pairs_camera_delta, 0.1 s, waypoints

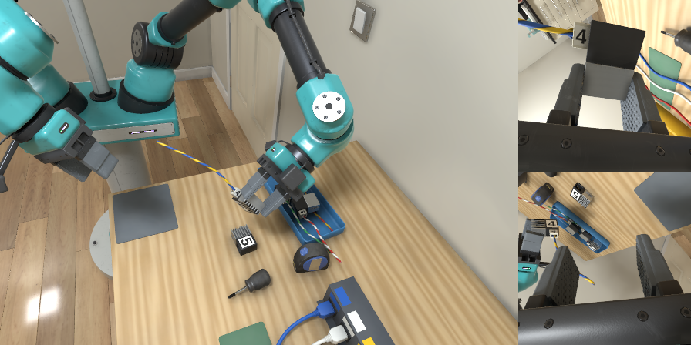R -277 -9 553, 49 59 64, -83 8 56, 59. L -4 51 612, -71 70 2, 66 67 35, 39. Camera 652, 5 -71 -70

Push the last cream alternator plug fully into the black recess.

R: position x=-1 y=-1 z=+1 rotation rx=-1.6 ry=-0.7 rz=+1.9 grip=+11 | L: position x=+26 y=-4 z=+12 rotation rx=+5.8 ry=+1.8 rz=-5.1 grip=-9
